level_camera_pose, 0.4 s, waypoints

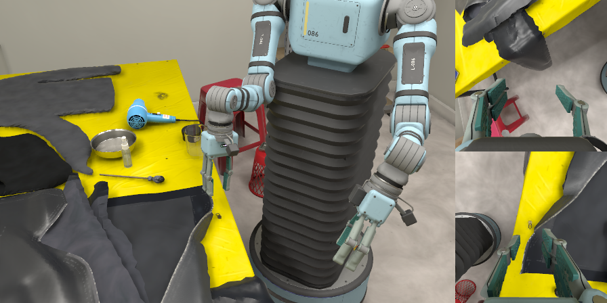R -34 670 886, -6 98 -19, -89 -14 -44, 41. L 235 648 626, -45 85 -26, 19 38 91, 90. Camera 758, -1 54 84, 100 1 0
R491668471494598481411486456041 L559662406455585474519538591090

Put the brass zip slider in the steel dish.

R494675463499598480410490457026
